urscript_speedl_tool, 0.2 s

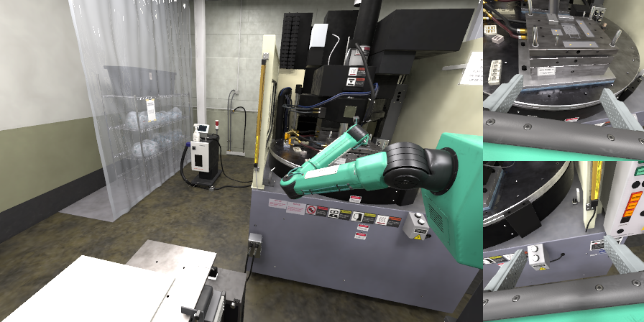R 1233 354 786, 17 53 83, 98 0 -20, 110. L 628 265 1070, 45 39 80, 87 0 -49, 110. Base. Camera 1544, 2 35 94, 100 -5 0

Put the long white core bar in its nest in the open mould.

speedl(in_tool([0.000, 0.000, 0.000, 0.00, 0.00, 0.00]), a=5) # right
rq_move(0) # right
speedl(in_tool([0.000, 0.000, 0.000, 0.00, 0.00, 0.00]), a=5) # left
rq_move(0) # left
set_base([0.272, -0.063, 0.18])
